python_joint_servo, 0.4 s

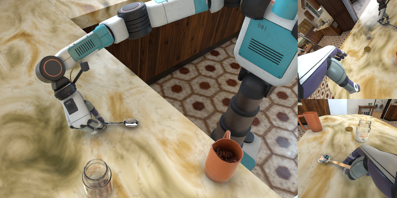R joints 72 31 -68 41 114 -89 -43, 579 -202 21, -54 19 -82, 47 88 -11, 7, tips 15 37 122, 23 61 122, 6 56 123, -8 29 64, -17 31 57. L joints 85 66 -54 100 90 -83 3, 527 312 284, 0 0 -100, -87 50 0, 93, tips 15 10 122, 21 -103 119, 4 -105 123, -13 -106 119, -28 -102 98. Torso joints 426. Camera 810 234 658, -48 -48 -73, -75 65 6
right.servo_j([1.261, 0.545, -1.185, 0.721, 1.987, -1.550, -0.758])
right.gripper.move(0.007)
right.move_thumb(0.015, 0.037, 0.122)
right.move_index(0.023, 0.061, 0.122)
right.move_middle(0.006, 0.056, 0.123)
right.move_ring(-0.008, 0.029, 0.064)
right.move_little(-0.017, 0.031, 0.057)
left.servo_j([1.491, 1.160, -0.939, 1.742, 1.575, -1.442, 0.049])
left.gripper.move(0.093)
left.move_thumb(0.015, 0.010, 0.122)
left.move_index(0.021, -0.103, 0.119)
left.move_middle(0.004, -0.105, 0.123)
left.move_ring(-0.013, -0.106, 0.119)
left.move_little(-0.028, -0.102, 0.098)
torso.move(0.426)

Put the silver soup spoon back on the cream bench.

right.servo_j([1.267, 0.535, -1.186, 0.700, 1.985, -1.564, -0.772])
right.gripper.move(0.009)
right.move_thumb(0.015, 0.036, 0.122)
right.move_index(0.023, 0.062, 0.122)
right.move_middle(0.006, 0.057, 0.123)
right.move_ring(-0.009, 0.029, 0.064)
right.move_little(-0.017, 0.031, 0.058)
left.servo_j([1.491, 1.161, -0.938, 1.742, 1.574, -1.442, 0.050])
